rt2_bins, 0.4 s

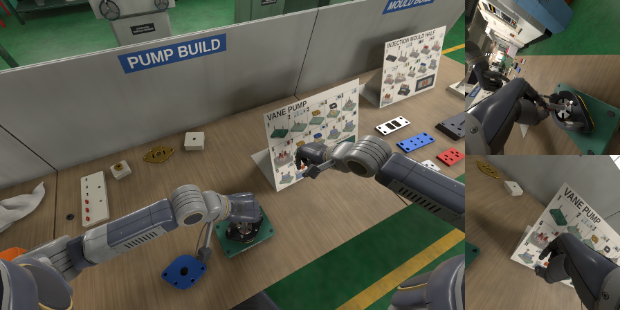R 462 -222 152, 0 0 -100, 92 39 0, 5, tips 15 32 124, 16 62 126, 6 43 74, -10 41 66, -21 39 60. L 335 -45 99, 32 -11 -94, 3 99 -11, 0, tips 14 -37 125, 17 -52 126, 6 -44 67, -10 -41 60, -22 -41 54. Base. Head 0 53. Camera 107 -2 706, 60 0 -80, 0 -100 0

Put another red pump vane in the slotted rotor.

0 128 128 128 128 128 128 241 128 128 128 128 128 128 128 128 128 128 128 128 128 128 128 128 128 118 128 128 128 255 128 128 128 128 128 128 128 128 128 128 128 128 128 128 128 128 128 128 128 128
